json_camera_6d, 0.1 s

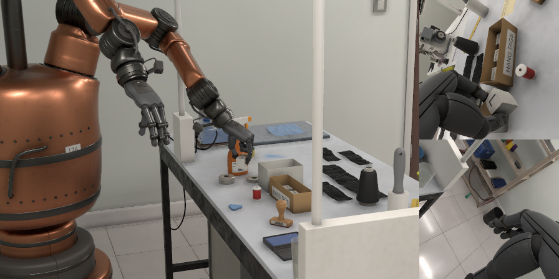R -116 -8 1425, 3 97 26, 53 20 -83, 81, tips 13 -10 103, 18 89 104, 3 90 105, -11 90 102. L 93 58 1958, 9 91 40, -92 -7 38, 4, tips 13 -28 104, 13 -51 105, 5 -37 55, -8 -34 49. Camera 656, -3 -97 -26
{"right": {"position": [-0.116, -0.008, 1.425], "rotation": [0.849, -0.159, 0.504, 0.527, 0.203, -0.825], "gripper": 0.081, "thumb": [0.013, -0.010, 0.103], "index": [0.018, 0.089, 0.104], "middle": [0.003, 0.090, 0.105], "ring": [-0.011, 0.090, 0.102]}, "left": {"position": [0.093, 0.058, 1.958], "rotation": [-0.371, 0.402, -0.837, -0.924, -0.069, 0.376], "gripper": 0.004, "thumb": [0.013, -0.028, 0.104], "index": [0.013, -0.051, 0.105], "middle": [0.005, -0.037, 0.055], "ring": [-0.008, -0.034, 0.049]}}

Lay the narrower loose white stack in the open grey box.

{"right": {"position": [-0.116, -0.008, 1.425], "rotation": [0.848, -0.159, 0.505, 0.529, 0.202, -0.824], "gripper": 0.081, "thumb": [0.013, -0.010, 0.103], "index": [0.018, 0.089, 0.104], "middle": [0.003, 0.090, 0.105], "ring": [-0.011, 0.090, 0.102]}, "left": {"position": [0.127, 0.041, 1.966], "rotation": [-0.177, 0.415, -0.893, -0.982, -0.019, 0.186], "gripper": 0.002, "thumb": [0.013, -0.029, 0.104], "index": [0.013, -0.049, 0.105], "middle": [0.005, -0.037, 0.056], "ring": [-0.008, -0.035, 0.049]}}
